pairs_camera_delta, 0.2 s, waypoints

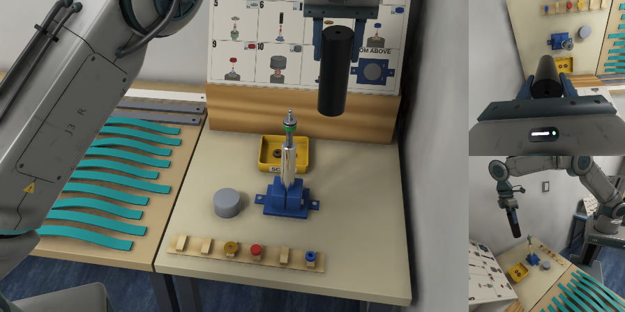R 169 -172 798, 6 73 68, -98 -8 18, 50. Base. Camera 762, -5 -73 -68

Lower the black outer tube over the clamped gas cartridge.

position x=-41 y=-7 z=-34 rotation rx=+0.2 ry=-0.3 rz=-0.1 grip=-10 | base forward=+0 left=+0 turn_left=+0.0
